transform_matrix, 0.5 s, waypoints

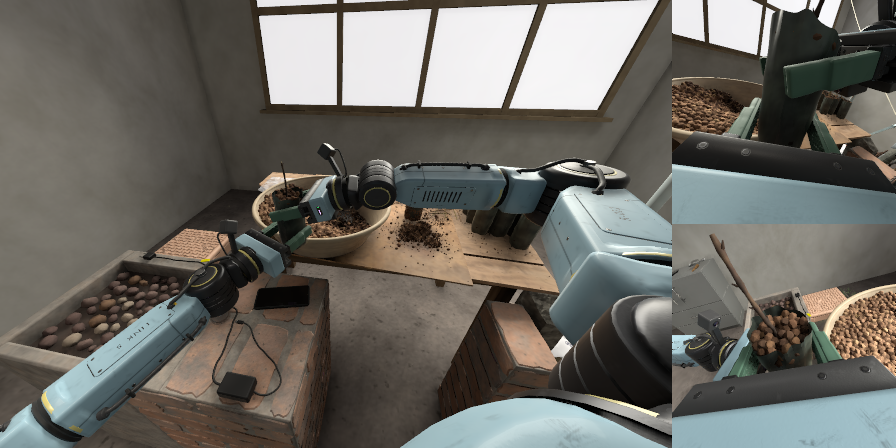R 516 -207 258, 70 63 -35, 67 -74 1, 61. L 508 -226 206, 33 -94 10, -94 -33 0, 61. Camera 94 -51 498, 69 -48 -54, -57 -82 0
right matrix: 0.252 0.670 0.698 0.516 0.239 -0.742 0.626 -0.207 0.938 0.009 -0.347 0.258; gripper: 0.061
left matrix: -0.035 -0.945 0.326 0.508 0.098 -0.328 -0.940 -0.226 0.995 -0.001 0.104 0.206; gripper: 0.061

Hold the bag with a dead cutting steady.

right matrix: 0.251 0.671 0.698 0.515 0.239 -0.742 0.626 -0.207 0.938 0.010 -0.347 0.259; gripper: 0.055
left matrix: -0.036 -0.944 0.327 0.508 0.097 -0.329 -0.939 -0.226 0.995 -0.002 0.104 0.206; gripper: 0.053
